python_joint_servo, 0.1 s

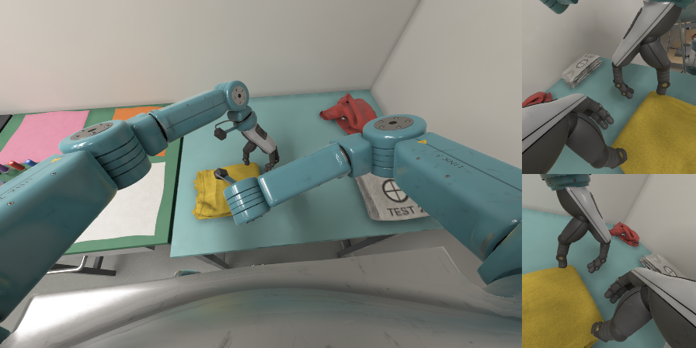R joints 68 10 -104 113 39 -112 169, 352 -39 54, 14 20 -97, 51 -86 -11, 48, tips 15 16 125, 21 78 126, 4 79 126. L joints 71 0 -82 49 95 -74 -59, 459 -32 54, -14 21 -97, 27 95 16, 48, tips 15 -15 124, 21 -78 126, 4 -79 126. Torso joints 339. Base. Head -6 60. Camera 123 -7 578, 50 -5 -87, -10 -99 0
right.servo_j([1.190, 0.178, -1.817, 1.973, 0.686, -1.962, 2.956])
right.gripper.move(0.048)
right.move_thumb(0.015, 0.016, 0.125)
right.move_index(0.021, 0.078, 0.126)
right.move_middle(0.004, 0.079, 0.126)
left.servo_j([1.244, 0.003, -1.428, 0.862, 1.667, -1.289, -1.027])
left.gripper.move(0.048)
left.move_thumb(0.015, -0.015, 0.124)
left.move_index(0.021, -0.078, 0.126)
left.move_middle(0.004, -0.079, 0.126)
torso.move(0.339)
base.move(0.000, 0.000, 0.000)
head.move(-0.105, 1.049)

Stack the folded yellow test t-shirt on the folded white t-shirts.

right.servo_j([1.186, 0.175, -1.821, 1.960, 0.678, -1.953, 2.951])
right.move_index(0.021, 0.079, 0.126)
left.servo_j([1.238, 0.000, -1.428, 0.852, 1.665, -1.284, -1.036])
left.move_thumb(0.015, -0.016, 0.125)
